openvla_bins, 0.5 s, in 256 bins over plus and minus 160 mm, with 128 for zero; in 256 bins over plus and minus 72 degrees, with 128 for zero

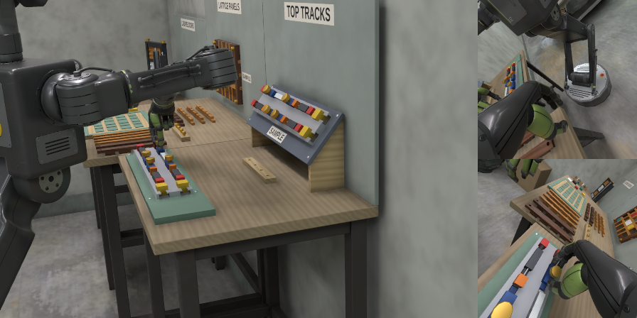R -237 -53 1840, 6 96 27, -31 -24 92, 29, tips 15 25 124, 24 69 125, 6 69 125, -10 40 65, -21 39 59. L -529 -70 1968, 6 96 28, -20 -26 94, 30, tips 15 -24 124, 24 -69 125, 6 -70 125, -10 -40 66, -21 -39 60. Base. Camera 516, -6 -96 -28

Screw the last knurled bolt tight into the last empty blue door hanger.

128 127 128 124 62 109 60 128 131 128 128 125 128 128 125 128 128 128 129 128 128 128 128 128 128 128 128 128 81 128 128 128 128 128 128 128 128 128 128 128 128 128 128 128 128 128 128
